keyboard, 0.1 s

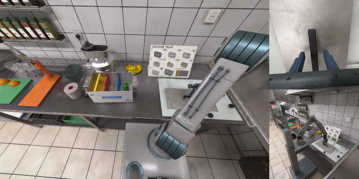R 475 651 391, 1 100 8, 6 -8 100, 47. Base. Head 3 54. Camera 706, 0 81 58, 100 0 0

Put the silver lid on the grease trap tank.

> f1 x40
